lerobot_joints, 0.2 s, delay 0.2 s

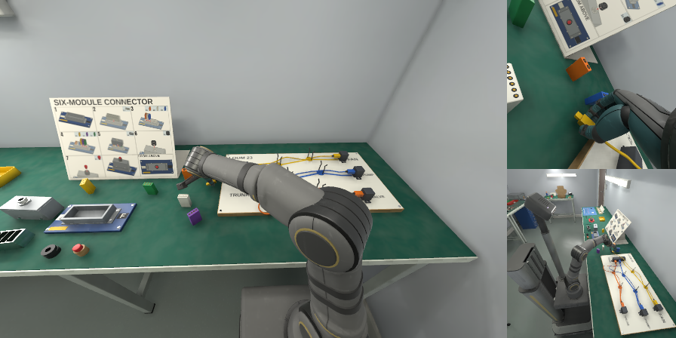R joints -21 14 26 93 -41 48 45, 464 295 27, 8 -14 -99, 95 31 4, 10, tips 13 29 104, 17 52 105, 4 51 105. Torso joints 275. Base. Camera 24 157 475, 75 -2 -66, -3 -100 0
{"j1.pos": -21.1, "j2.pos": 14.3, "j3.pos": 25.9, "j4.pos": 92.8, "j5.pos": -41.3, "j6.pos": 47.7, "j7.pos": 44.6, "grip.pos": 13, "thumb_x.pos": 13.2, "thumb_y.pos": 28.6, "thumb_z.pos": 104.3, "index_x.pos": 17.0, "index_y.pos": 51.9, "index_z.pos": 105.0, "middle_x.pos": 3.5, "middle_y.pos": 51.4, "middle_z.pos": 105.3, "t1.pos": 275.2, "forward.pos": 0.0, "left.pos": 0.0, "turn_left.pos": 0.0}

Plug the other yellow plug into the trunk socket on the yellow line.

{"j1.pos": -10.7, "j2.pos": 0.4, "j3.pos": 22.8, "j4.pos": 103.8, "j5.pos": -18.2, "j6.pos": 33.3, "j7.pos": 45.8, "grip.pos": 0, "thumb_x.pos": 14.9, "thumb_y.pos": 47.6, "thumb_z.pos": 96.6, "index_x.pos": 16.8, "index_y.pos": 39.5, "index_z.pos": 100.7, "middle_x.pos": 3.3, "middle_y.pos": 43.8, "middle_z.pos": 101.4, "t1.pos": 275.1, "forward.pos": 0.0, "left.pos": 0.0, "turn_left.pos": 0.0}
